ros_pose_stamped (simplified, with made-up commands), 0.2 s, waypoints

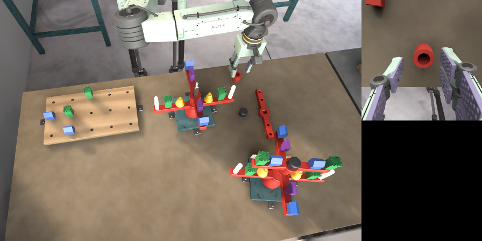R 583 286 63, 0 0 -100, 6 -100 0, 47. Camera 1126 -23 776, -45 8 -89, 13 99 2
pose: {position: {x: 0.5831, y: 0.2862, z: 0.0632}, orientation: {x: 1.000, y: 0.028, z: 0.000, w: 0.000}}
gripper: {position: 0.0467}

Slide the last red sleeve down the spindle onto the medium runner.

pose: {position: {x: 0.5824, y: 0.2845, z: 0.0506}, orientation: {x: 1.000, y: 0.028, z: 0.000, w: 0.000}}
